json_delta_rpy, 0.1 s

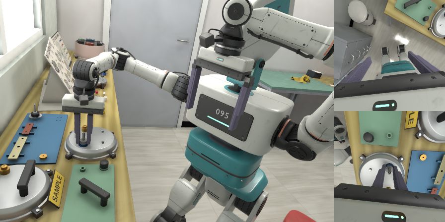R 444 -352 860, 0 0 -100, 77 -64 0, 25. L 303 36 1103, 0 0 -100, 0 -100 0, 128. Base. Camera 839 306 1360, -72 -56 -42, -66 73 16

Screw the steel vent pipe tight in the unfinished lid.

{"right": {"position": {"x": 0.3, "y": 0.2, "z": 0.0}, "grip": 0.00}}
